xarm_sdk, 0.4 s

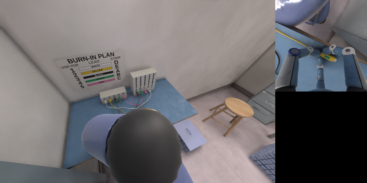R 210 239 783, 0 0 -100, 5 100 0, 11, tips 0 -11 130, 14 4 133, -14 5 132. Base. Camera 14 122 1418, 64 -25 -73, -37 -93 0
arm.set_servo_cartesian([209.9, 238.6, 783.0, -179.8, -0.2, 177.3])
arm.set_gripper_position(65)
arm.move_thumb(0.0, -10.7, 129.9)
arm.move_index(14.0, 4.2, 132.8)
arm.move_middle(-14.2, 4.9, 132.4)
base.move(0.0, 0.0, 0.0)

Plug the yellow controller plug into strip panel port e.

arm.set_servo_cartesian([209.8, 238.4, 802.3, -179.8, -0.2, 177.3])
arm.set_gripper_position(2)
arm.move_thumb(0.0, -10.6, 129.8)
arm.move_index(6.4, 3.6, 128.6)
arm.move_middle(-6.0, 4.0, 128.3)
